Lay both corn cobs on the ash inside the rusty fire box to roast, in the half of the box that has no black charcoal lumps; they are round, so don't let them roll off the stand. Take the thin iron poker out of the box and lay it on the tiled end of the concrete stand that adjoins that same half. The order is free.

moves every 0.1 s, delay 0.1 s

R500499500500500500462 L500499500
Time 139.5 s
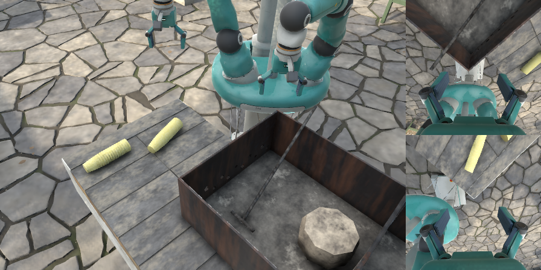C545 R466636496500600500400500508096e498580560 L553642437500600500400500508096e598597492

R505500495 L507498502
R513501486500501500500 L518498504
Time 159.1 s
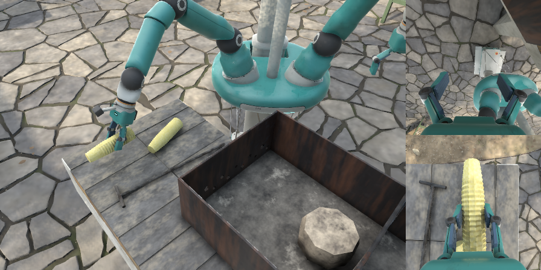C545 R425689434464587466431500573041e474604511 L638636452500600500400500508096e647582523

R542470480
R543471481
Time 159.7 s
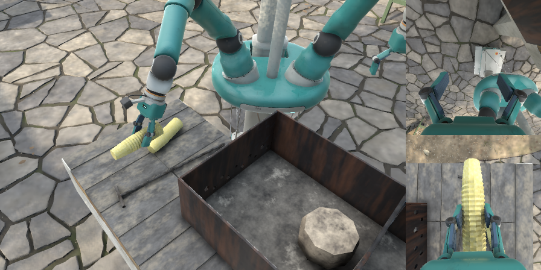C545 R453671421464587466431500573041e487597507 L638636452500600500400500508096e647582523

R544475480
R545476480
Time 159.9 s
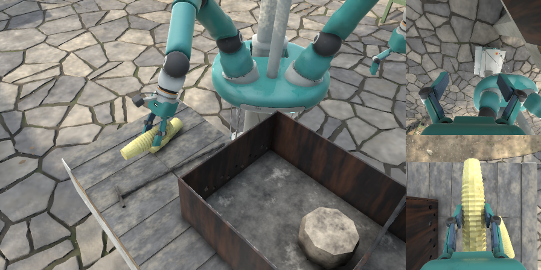C545 R462666416464587466431500573041e491597505 L638636452500600500400500508096e647582523

R546476480
R546478480
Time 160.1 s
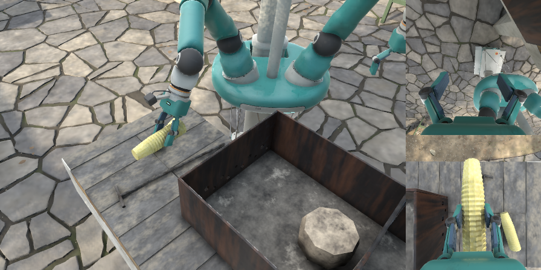C545 R472661411464587466431500573041e496597502 L638636452500600500400500508096e648582523

R547480479
R548483479
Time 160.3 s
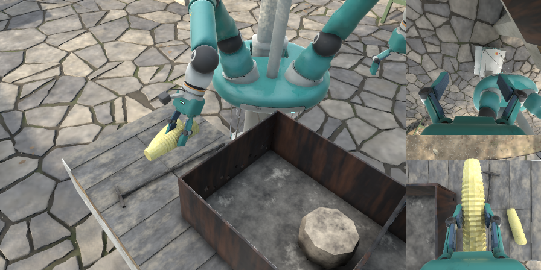C545 R482657406464587466431500573041e501598498 L638636452500600500400500508096e647582523

R548485479
R549490480
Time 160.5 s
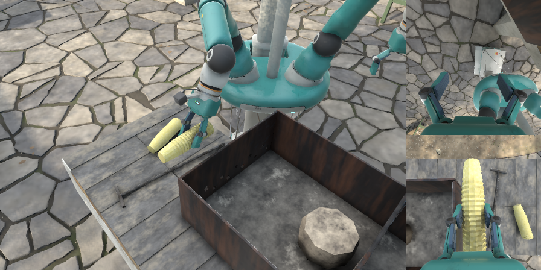C545 R493654402464587466431500573041e507601493 L638636452500600500400500508096e648582523

R549495480
R549504480
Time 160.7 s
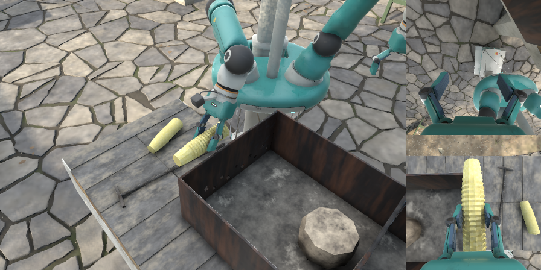C545 R503653397464587466431500573041e514605488 L638636452500600500400500508096e648582523

R547513482
R542525485
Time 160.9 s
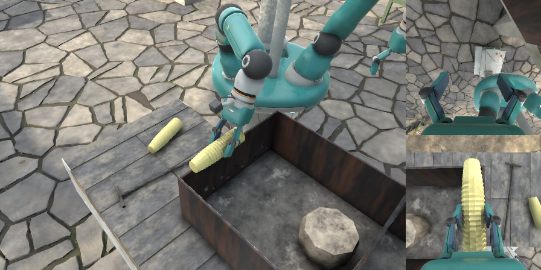C545 R514656393464587467431500573041e521610483 L638636452500600500400500508096e648582523

R535534489
R526543493
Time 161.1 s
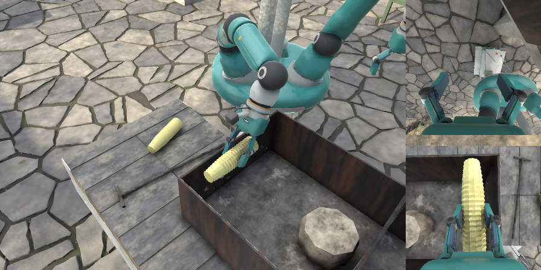C545 R522664390464587467431499573041e526615479 L638636452500600500400500508096e648582523

R519548496
R513550498
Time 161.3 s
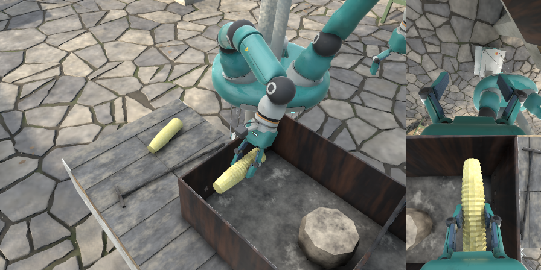C545 R526675389464587466431499573041e528619477 L638636452500600500400500508096e648582523

R509551500
R505551501
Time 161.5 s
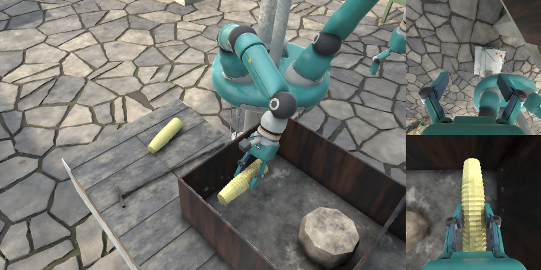C545 R528687388464587466431500573041e528622476 L638636452500600500400500508096e648582523

R503549502
R502539502
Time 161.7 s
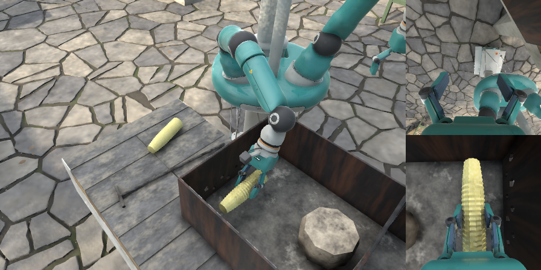C545 R529698388464587466431500573041e528626474 L638636452500600500400500508096e648582523

R501529502
R500519501
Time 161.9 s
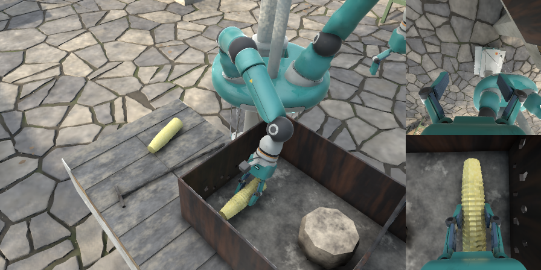C545 R529705389464587466431500573041e528629472 L638636452500600500400500508096e648582523

R500512501
R500505501
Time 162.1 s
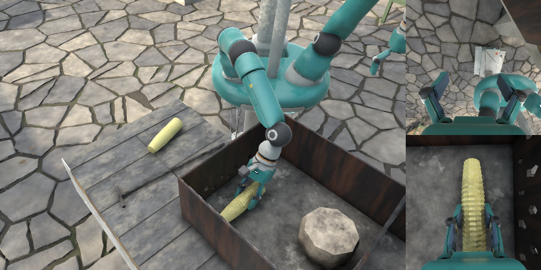C545 R529709389464587466431500573041e528631472 L638636452500600500400500508096e648582523

hold
hold
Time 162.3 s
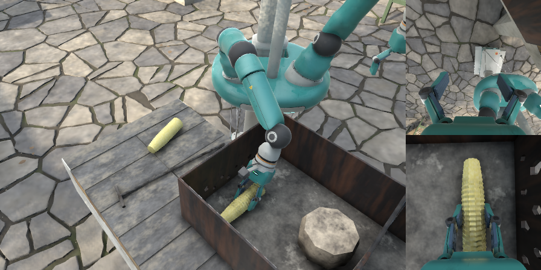C545 R529709389464587466431500573041e528631472 L638636452500600500400500508096e648582523

hold
R500499500500500500517
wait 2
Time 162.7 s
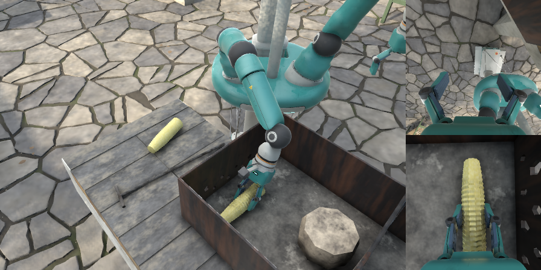C545 R529709389464587466431500573042e528631472 L638636452500600500400500508096e647582523

hold
hold
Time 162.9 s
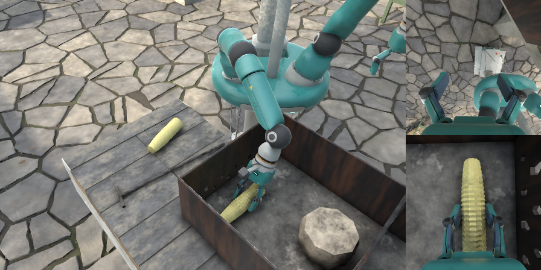C545 R529709388464587466431500573058e528631472 L638636452500600500400500508096e647582523

hold
R503492503
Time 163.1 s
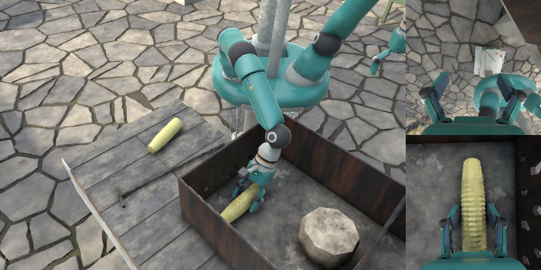C545 R529709389464587466431500573058e528631472 L638636452500600500400500508096e647582523

R508481506
R513468509
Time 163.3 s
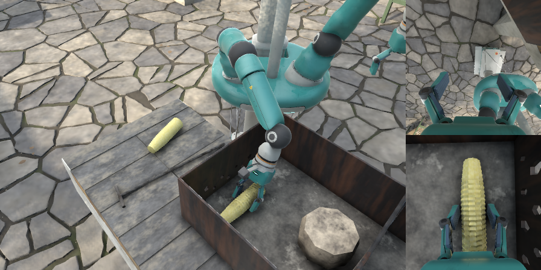C545 R530707389464587466431500573058e529629473 L638636452500600500400500508096e648582523

R516458513
R517451514
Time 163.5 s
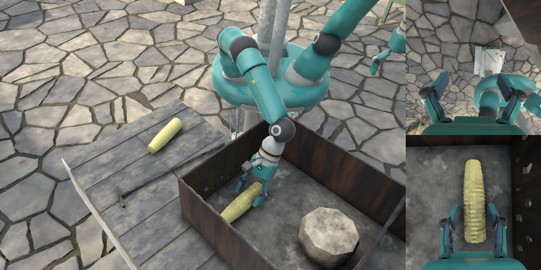C545 R533700391464587466431500573058e530623475 L638636452500600500400500508096e648582523

R514448514502499499500
R510448515504498497500
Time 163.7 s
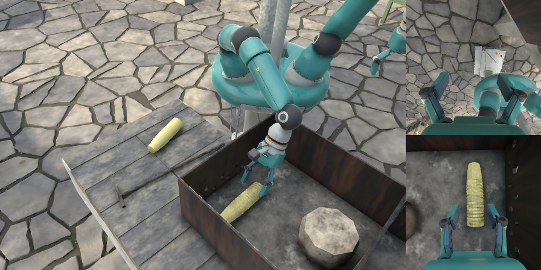C545 R537689394464587466431500572058e531617479 L638636452500600500400500508096e647582523

R506448515504498497500
R499448516504498497500
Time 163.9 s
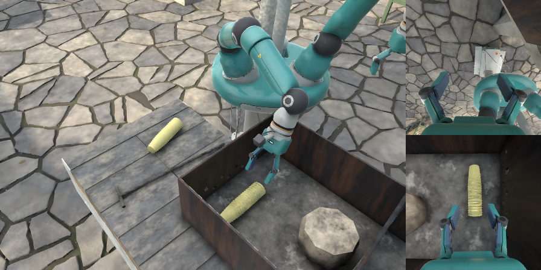C545 R538678397467589468430500571058e531611482 L638636452500600500400500508096e647582523

R491449518505497497500
R481455522505497496500
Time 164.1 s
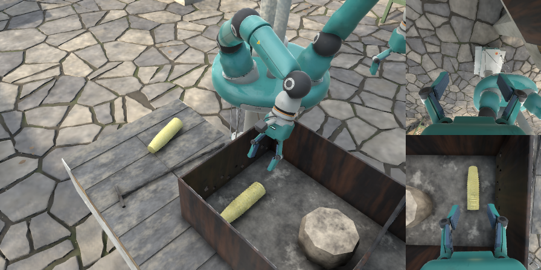C545 R538667401470590470428499570058e528606486 L638636452500600500400500508096e647582523

R471465525505497496500
R463477528505497496500
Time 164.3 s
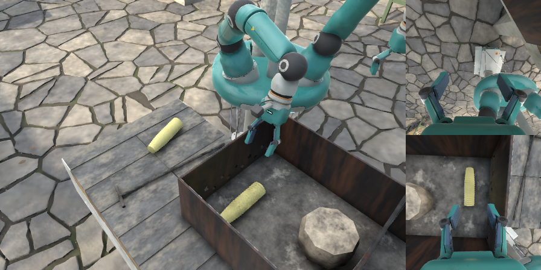C545 R533658406473592472427499568058e523600491 L638636452500600500400500508096e647582523

R458488530506497496500
R456499531506497496500
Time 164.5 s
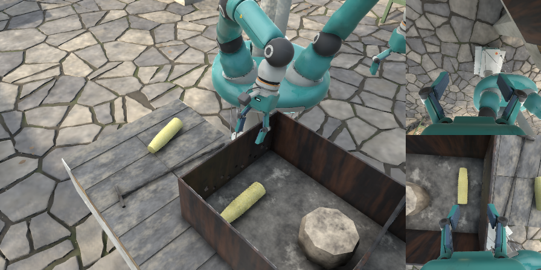C545 R525654412477594475425499566058e516595497 L638636452500600500400500508096e647582523

R457507531505497496500
R458512532505497496500
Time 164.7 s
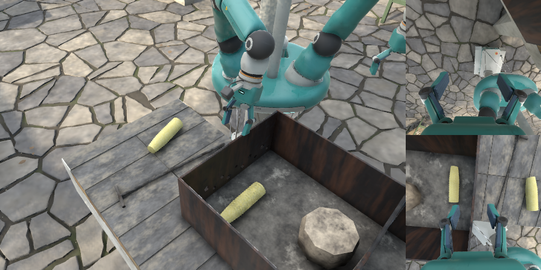C545 R515655419480596478423499564058e509592503 L638636452500600500400500508096e647582523

R459515531506497496500
R460519531506497496500
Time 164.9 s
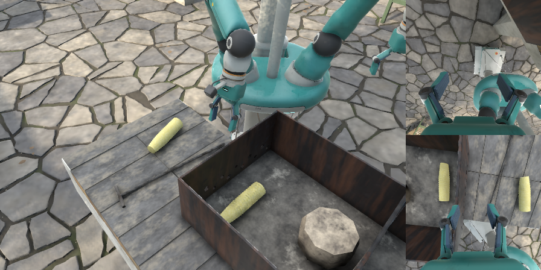C545 R507658426484597481422499562058e503590508 L638636452500600500400500508096e647582523

R461521530506498496500
R462522530505497497500
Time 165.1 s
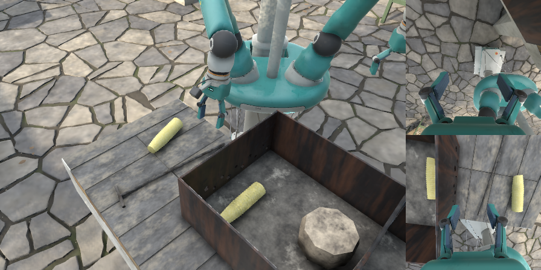C545 R498663432487598485420499560058e498590512 L638636452500600500400500508096e647582523

R463524530505497497500
R463526530505497496500
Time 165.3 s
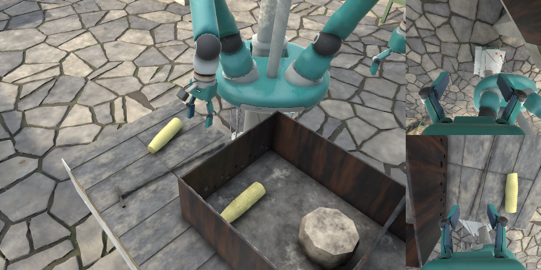C545 R490668439490599488419499558058e494589515 L638636452500600500400500508096e647582523

R464527530505497496500
R465528529505498497500
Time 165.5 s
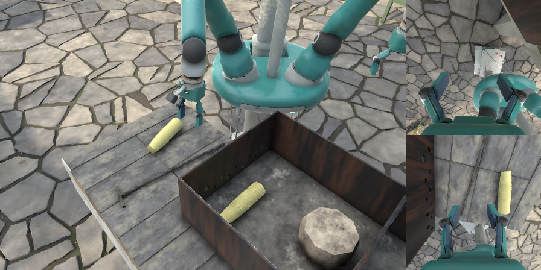C545 R482674445494599492418500557058e490590518 L638636452500600500400500508096e648582523

R466528529505498497500
R467530528504497497500
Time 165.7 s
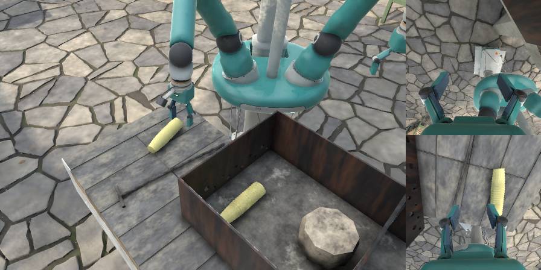C545 R475681452496600495417500555058e486591519 L638636452500600500400500508096e648582523

R468532527504498498500
R474529522503499499500
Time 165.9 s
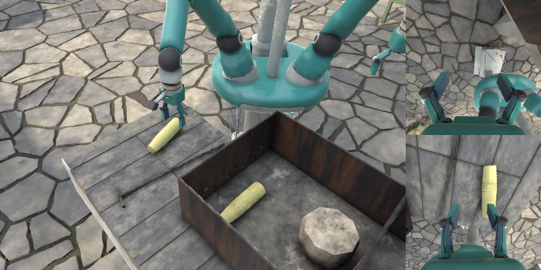C545 R468688458499600498415500553058e482593519 L638636452500600500400500508096e648582523

R482524515
R491516508
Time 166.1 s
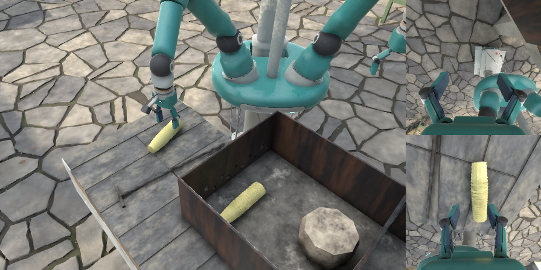C545 R462694462500600500415500553058e480595519 L638636452500600500400500508096e648582523

R497506504
R499500501500500500500
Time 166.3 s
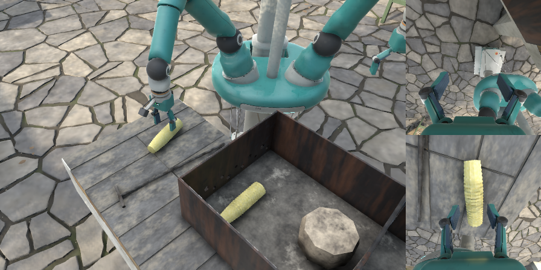C545 R461697464500600500415500553058e479596519 L638636452500600500400500508096e648582523

R500498500
hold
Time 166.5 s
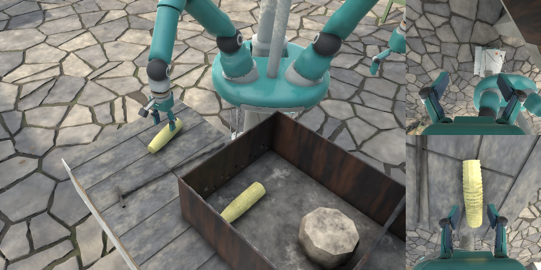C545 R461697464500600500415500553058e479596519 L638636452500600500400500508096e648582523

R500504500500499500512
R500514500
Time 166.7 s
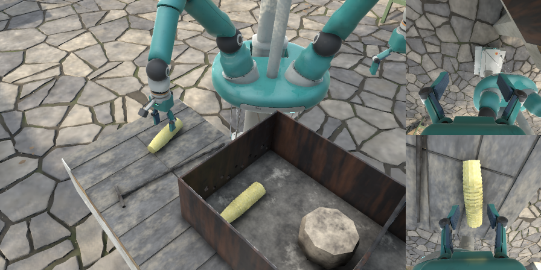C545 R461697464500600500415500553058e479596518 L638636452500600500400500508096e648582523

R499523500
R499526500
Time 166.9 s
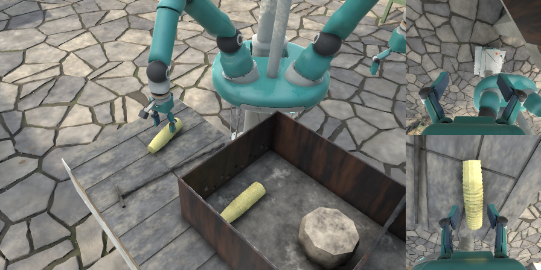C545 R461701464500600500415500552058e477598516 L638636452500600500400500508096e648582523

R500522500
R500516500
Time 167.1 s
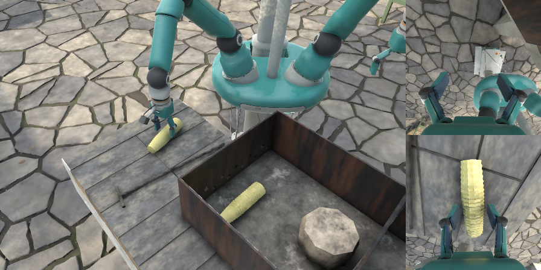C545 R461707463500600500415500552060e476601514 L638636452500600500400500508096e648582523

R500509501
hold
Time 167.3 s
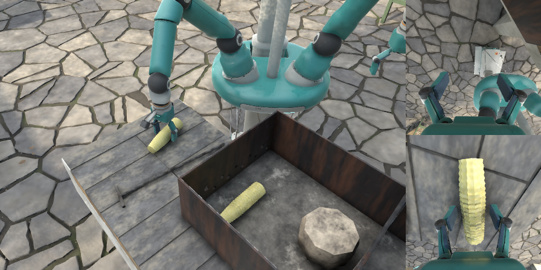C545 R461710463500600500415500552070e475602513 L638636452500600500400500508096e648582523

hold
hold
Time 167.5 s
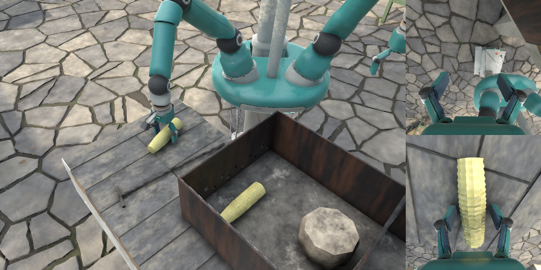C545 R461711464500600500415500552070e475602513 L638636452500600500400500508096e648582523

R500499500500500500470
hold
hold
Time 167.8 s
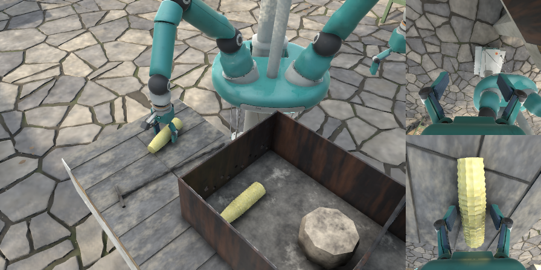C545 R461711463500600500415500552070e475602513 L638636452500600500400500508096e647582523

hold
hold
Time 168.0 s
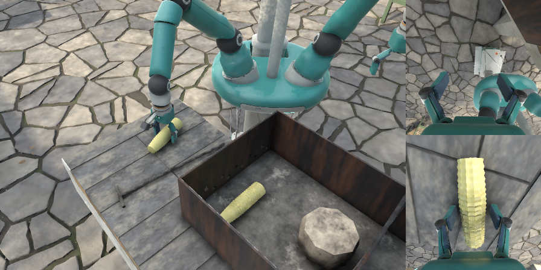C545 R461711463500600500415500552059e475602513 L638636452500600500400500508096e647582523

hold
hold
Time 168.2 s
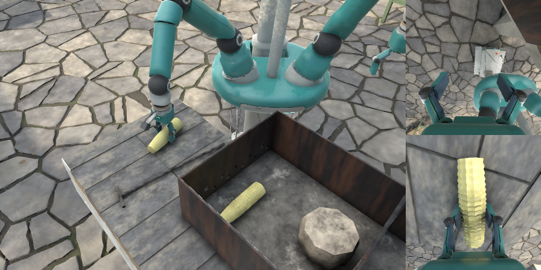C545 R461711463500600500415500552042e475602513 L638636452500600500400500508096e648582523

R500499500500500500497
R500492500
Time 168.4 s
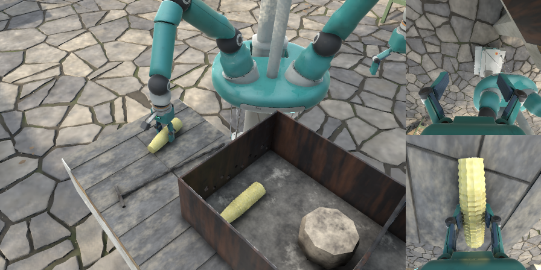C545 R461711463500600500415500552042e475602513 L638636452500600500400500508096e648582523

R500481500
R500473501
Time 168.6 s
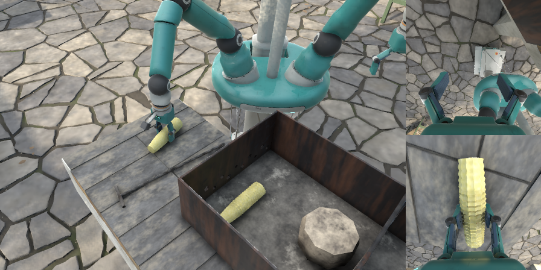C545 R461709463500600500415500552041e476601514 L638636452500600500400500508096e647582523

R500471501
R500478500
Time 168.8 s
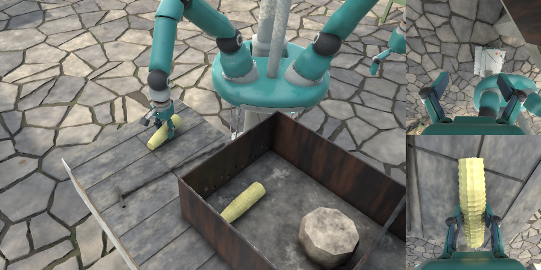C545 R461703464500600500415500552041e478598517 L638636452500600500400500508096e648582523

R500489500
hold
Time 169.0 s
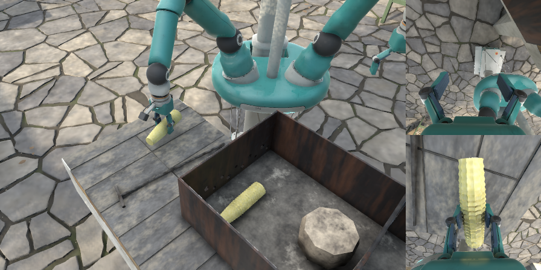C545 R461700463500600500415500552041e478597517 L638636452500600500400500508096e648582523

hold
hold
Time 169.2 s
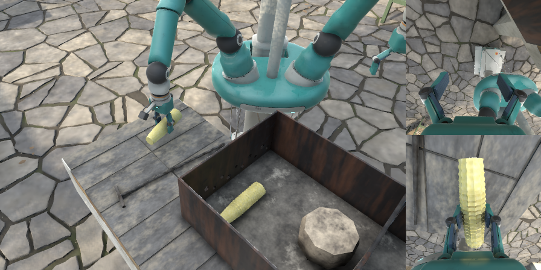C545 R461700463500600500415500552041e478597518 L638636452500600500400500508096e648582523

hold
hold
R501499500
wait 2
